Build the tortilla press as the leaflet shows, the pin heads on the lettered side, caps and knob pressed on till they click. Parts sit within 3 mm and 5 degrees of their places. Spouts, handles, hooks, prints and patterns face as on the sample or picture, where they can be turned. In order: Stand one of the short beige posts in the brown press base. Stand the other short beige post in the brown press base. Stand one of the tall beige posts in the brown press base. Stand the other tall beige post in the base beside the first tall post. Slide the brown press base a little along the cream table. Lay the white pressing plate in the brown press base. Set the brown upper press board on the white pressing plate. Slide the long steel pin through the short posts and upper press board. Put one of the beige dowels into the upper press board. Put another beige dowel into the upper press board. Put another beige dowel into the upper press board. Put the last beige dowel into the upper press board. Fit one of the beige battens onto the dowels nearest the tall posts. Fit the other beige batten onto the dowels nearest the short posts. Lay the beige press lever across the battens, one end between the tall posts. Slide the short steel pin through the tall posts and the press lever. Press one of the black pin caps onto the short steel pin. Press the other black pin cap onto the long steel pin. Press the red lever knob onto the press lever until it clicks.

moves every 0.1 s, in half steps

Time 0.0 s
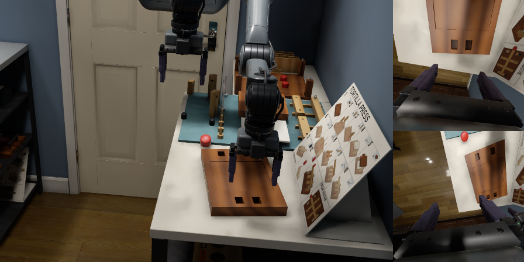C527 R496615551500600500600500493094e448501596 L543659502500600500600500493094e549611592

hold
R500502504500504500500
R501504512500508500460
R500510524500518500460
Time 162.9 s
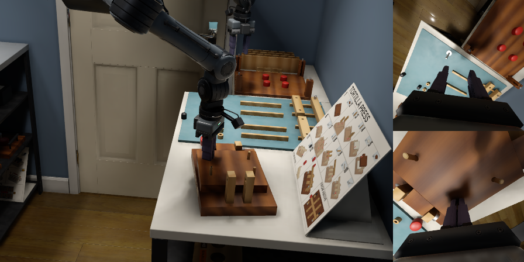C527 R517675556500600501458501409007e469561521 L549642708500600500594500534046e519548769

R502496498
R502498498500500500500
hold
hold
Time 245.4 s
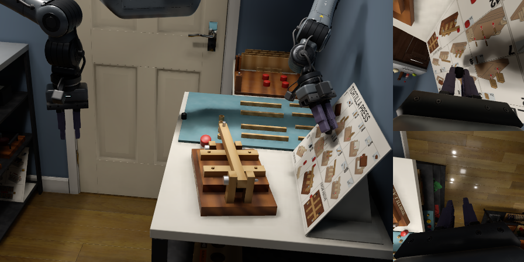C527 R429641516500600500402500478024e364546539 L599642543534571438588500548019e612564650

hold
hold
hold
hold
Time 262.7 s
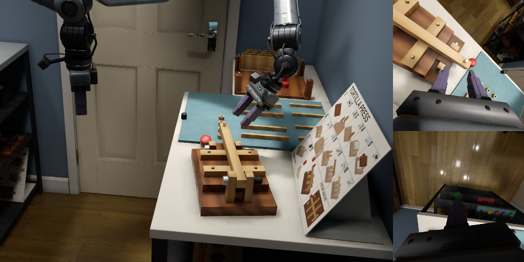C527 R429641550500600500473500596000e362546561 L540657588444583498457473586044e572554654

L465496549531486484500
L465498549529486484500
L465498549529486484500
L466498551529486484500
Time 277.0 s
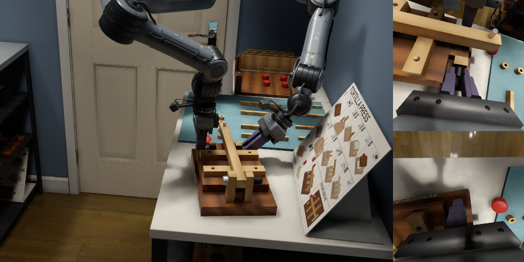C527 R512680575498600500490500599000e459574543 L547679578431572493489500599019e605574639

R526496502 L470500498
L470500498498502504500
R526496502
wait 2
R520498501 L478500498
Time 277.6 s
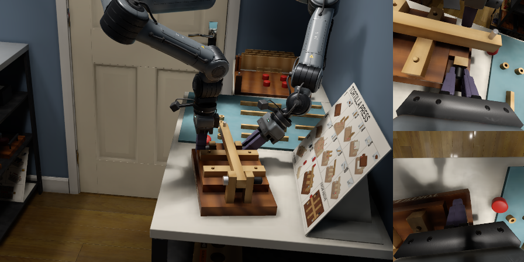C527 R512680575497600500490500599000e460574544 L547679578431572493490500599019e605574639

R512498501 L484498497
R506498500 L490498499
R500500500 L496498498498500504510
L498498498
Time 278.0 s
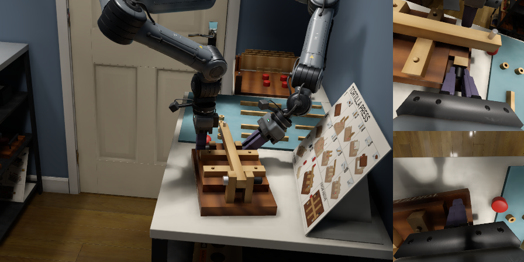C527 R512680575499600500490500599000e458574543 L547679578431572493490500599019e605574639

R498500500
Re498496498
hold
L498500500500500502500
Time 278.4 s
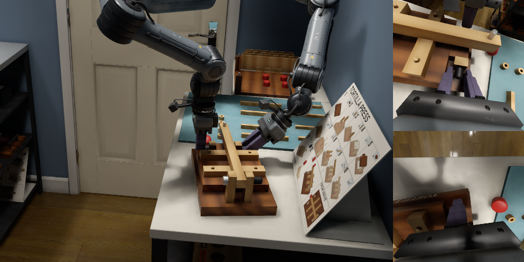C527 R512680575500600500490500599000e458573543 L546679578430571492490501599029e605574639

hold
hold
L508490501
L520476501
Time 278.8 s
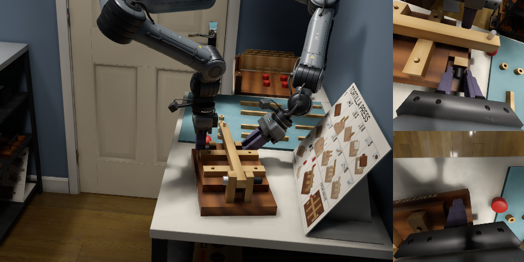C527 R512680575500600500490500599000e458573543 L547678578429571493490500600029e606574640

L528458502
L528446502502500500500
L520442505510494497500
L508448505518486497519
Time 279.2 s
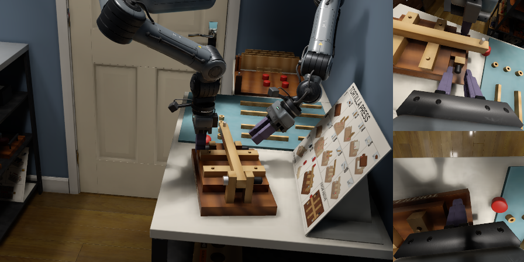C527 R512680575500600500490500599000e458573543 L552669579430571493489499599029e610566643

L496464506522482494500
L488480505526478492500
L484488505527476492500
L482488505527476492500
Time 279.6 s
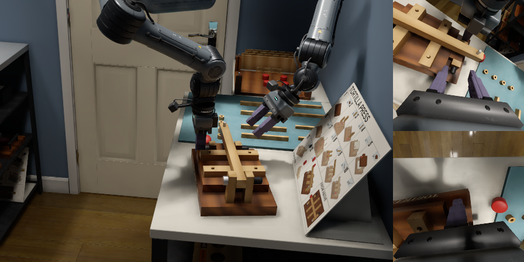C527 R512680575500600500490500599000e458573543 L551661580435575496474483595048e611562644

L482488507527476492500
L484488507527474492500
L484488505526474492500
R500498500 L484488505525474490500
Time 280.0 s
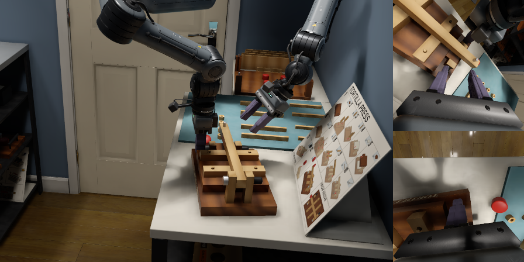C527 R512680575500600500490500599000e458573543 L547658581440580500452465580048e611561642

R494486496 L484490505525474490500
R490470495 L484494505523474490500
R494452494 L484496505523474490500
R501438492e493456488 L484496507523474488500
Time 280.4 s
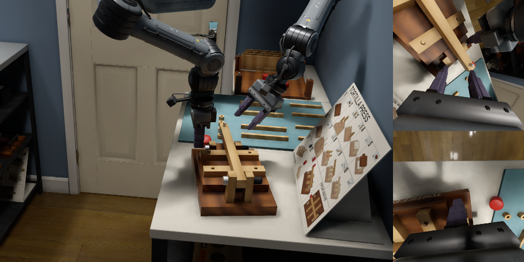C527 R510674575500600500490500599000e455570541 L543657583446584504434455561048e609560640

R519440465 L484496505523472488500
R532452438 L484498505523472488500
R542462421502500500500 L486502507521472488500
R546470412 L484502507521472488500
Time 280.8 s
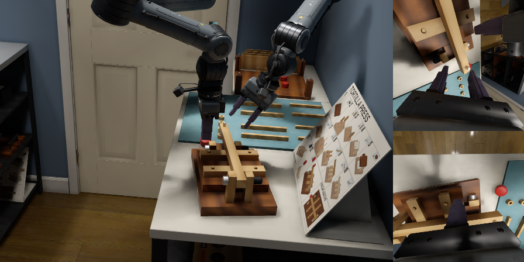C527 R517663562500600500490500599000e455561540 L540656584453588508420454537048e606561637

R548474408e518474503 L484502507521472486500
R548474408e529474506 L484500505519472487500
R548472408e533476510 L484500505519470487500
R548474410 L486502507519470487500
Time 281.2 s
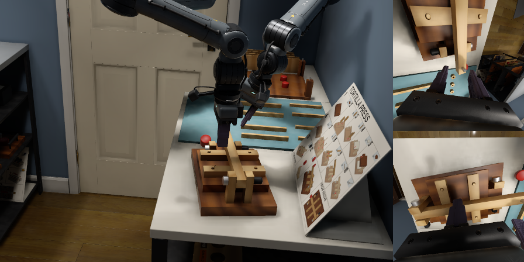C527 R526658545500600501490499599000e461556541 L537657585459590511411458514048e603561633

R546476410 L486502505517470487500
R542484417 L484500507517470487500
R532512440 L484500507517470487500
R518540467 L484502507517470485500
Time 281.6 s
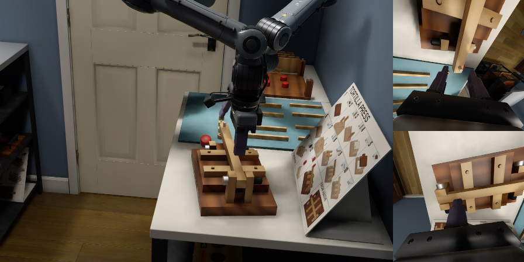C527 R536654525500600501490499599000e472556546 L533657587466593515406469484048e599563629

R505548490 L484502507517470485500
R500536496 L484500505515470485500
R500520498 L484500505515470483500
L484500507515470483500
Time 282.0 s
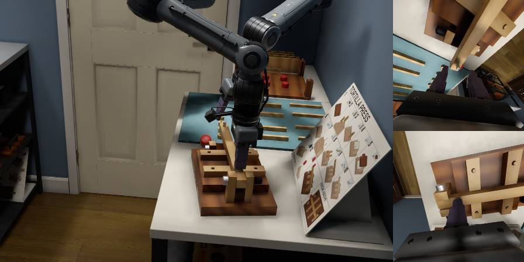C527 R537662523500600501490499599000e475561548 L530657588474594520410483459048e594564625

L484500505513470485500e476488476
L486502505513470483500e472480472
L486502505513470483500e472484476
L484504505513468483500e470482478
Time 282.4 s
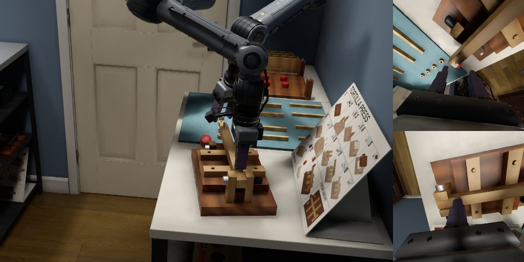C527 R537662523500600500490499599000e475562548 L527657589480595524421499438048e589561619

L484506507511468481500e468492476
Re502496498 L484508507511470481500e465492481
L484510507511470481500e462488477
L486512505509468481500
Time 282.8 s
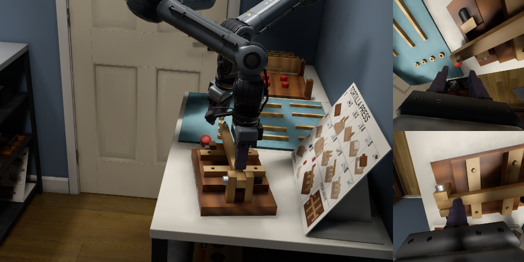C527 R537662523500600500490500599000e475561548 L523659591488595528439515422048e581559614

L486514505509468481500e467506482
R498502502 L484514507509470481500e460496479
L484512505507470479500e461500481
L486514505507470479500e463510485
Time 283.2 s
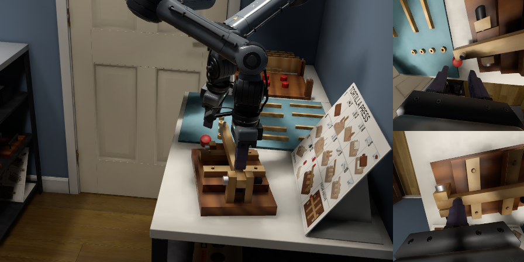C527 R537662523500600500490500599000e475561547 L520662592495595532463528411048e573559610

L484514507507470479500e459500485
L484516507507470479500e457500485
L489530513505474484500
L493544519503482488500
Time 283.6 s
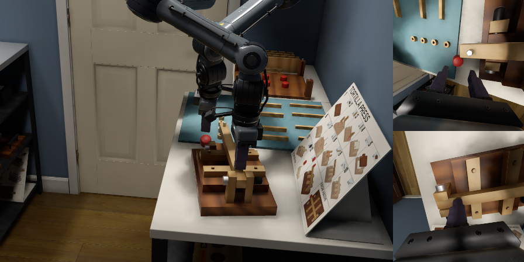C527 R537662523500600500490500599000e475561547 L517667594501593536488536407048e565562607

L497542518501490492500
L497534512
L500520506
hold
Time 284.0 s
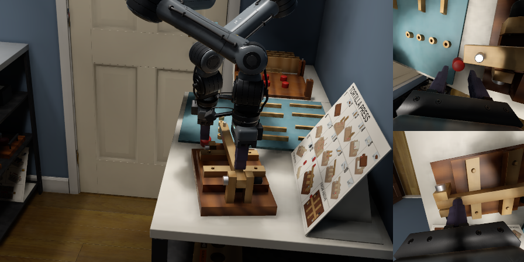C527 R537662523500600501490499599000e475561547 L516674597503593537494537407048e563567608

hold
hold
L502510506
L503524512
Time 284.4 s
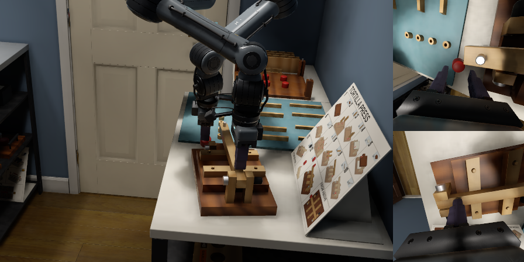C527 R537662523500600500490500599000e475561547 L517676598503593537493537407048e563568608

L503538516
R500500500 L503546518
L501540516
L501526512
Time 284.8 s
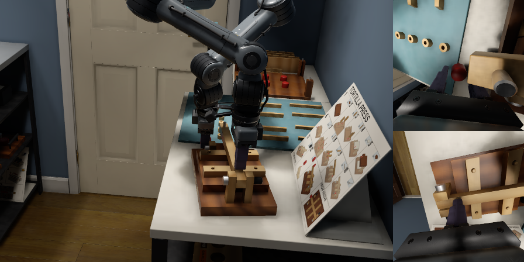C527 R537662523500600501490499599000e475561547 L517685602503593537493537407048e563574609

L500512506
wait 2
L500500500500500500460
L500500500500500500460
L500500500500500500460
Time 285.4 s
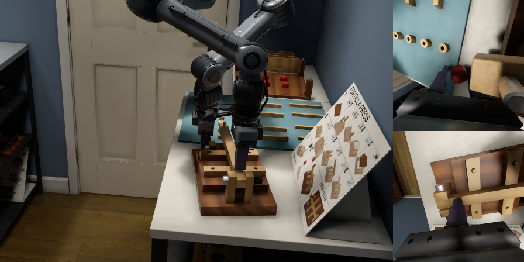C527 R537662523500600500490499599000e475561548 L517686602503593537493537407048e563575610

hold
L500500500500500500463
hold
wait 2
L500486500
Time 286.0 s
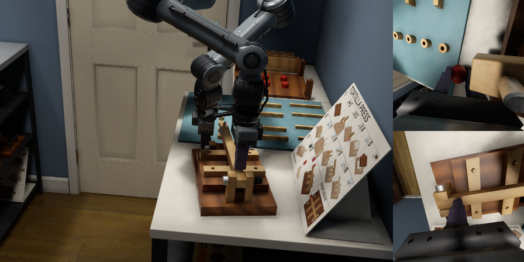C527 R537662523500600500490499599000e475561548 L517686602503593536493537407035e563575610

L500472498
L502454498e514464495
L502440498496502500500
L505428492486502501500
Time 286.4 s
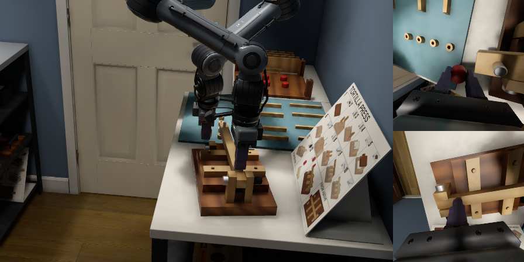C527 R537662523500600500490500599000e475561547 L517676602503594535493535407035e566568609

L511424485478502504500
L517422479472502504500
L522424474470504502500
L532428466472506502500
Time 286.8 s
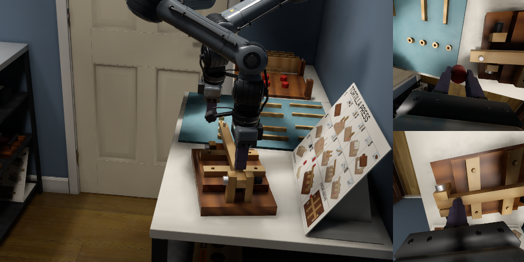C527 R537662523500600500490500599000e475561547 L520661598501598518491518402035e579555612

L539436459476508504500
L541470457482508503500e536466523
L537506463488506501500e521492515
L522526478494504500500e508508505
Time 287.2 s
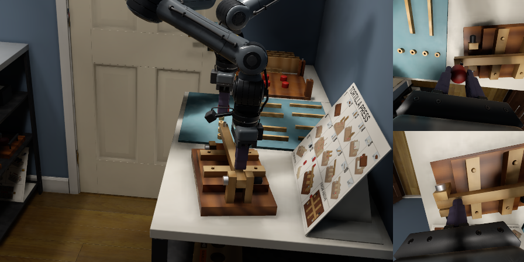C527 R537662523500600500490499599000e475561547 L529652588500600501485501401035e587547617

L510528493
L502518498
hold
hold
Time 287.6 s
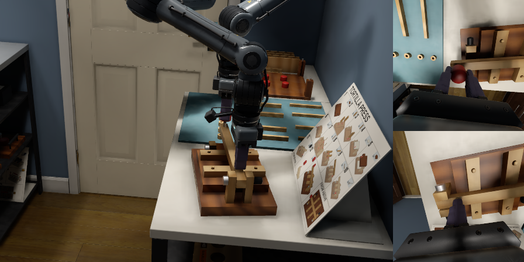C527 R537662523500600500490500599000e475561547 L531656587500600500484500401035e587549617

hold
hold
R500504500 L500508502
R500508500 L500516502
L498518500
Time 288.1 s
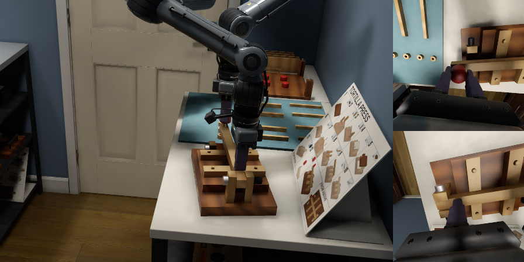C527 R537663523500600501490499599000e475562548 L531658588500600500484500401035e587551617

R500502500 L500518500
L500518500
L500518502
R500504502 L498514502
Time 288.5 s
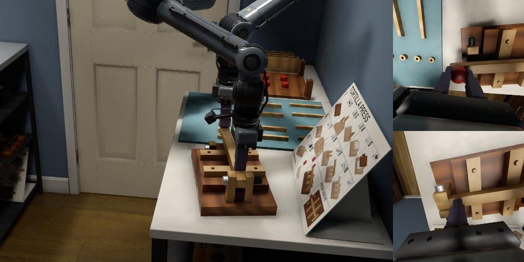C527 R537663523500600500490500599000e475562548 L531661588500600500484500401035e586553617

R498508502 L498512502
R498510504 L498512504
R496514504 L498516504
hold
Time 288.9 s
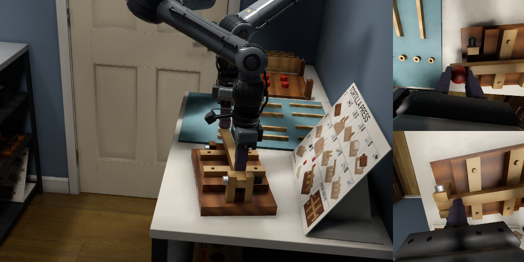C527 R537663523500600500490500599000e475562548 L531662588500600500484500401035e586554617

hold
hold
R498510504 L498508504
R498508502 L498504502
R500504502 L498500500
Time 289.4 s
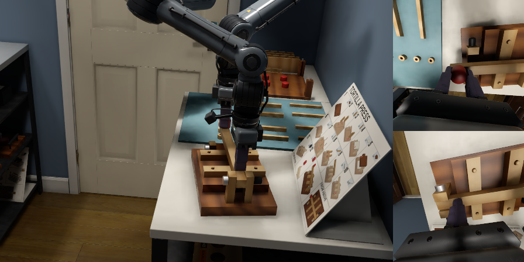C527 R537663523500600500490500599000e475562548 L531662588500600500484500401035e586554617

R500502500 L498496500500500500515
hold
L500496500
hold
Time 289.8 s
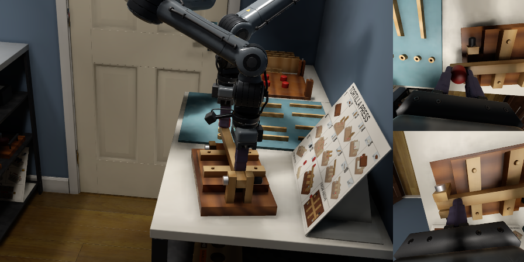C527 R537663523500600500490499599000e475562548 L530661588500600500484500401041e586554617

R500500500
hold
hold
hold
R500490500 L500490500
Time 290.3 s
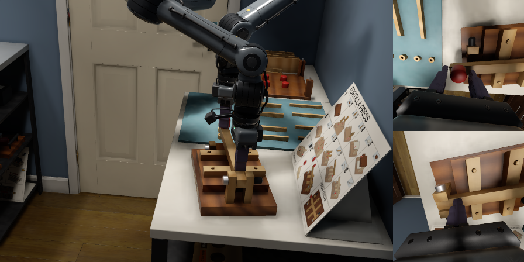C527 R537663523500600501490499599000e475562548 L531661588500600500484500401050e586554617

R498474502 L500474500
R496450504 L500452502
R489434509 L503436510
R472432522e450450476 L506436532e519452517
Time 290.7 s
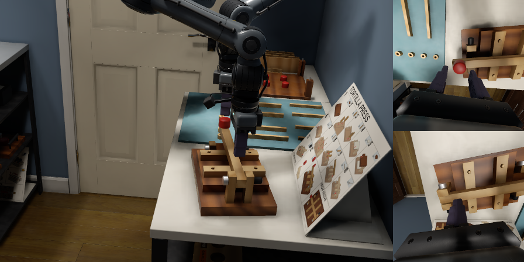C527 R535651525500600500490500599000e471556545 L531649589500600499484499401050e588547618

R458436535500500500540e438450472 L506442556502500500510
R453442540500500500540e440444480 L507448564
R456448535500500500540e447448486 L508456560
R468462526502500500540e463464493 L507468544
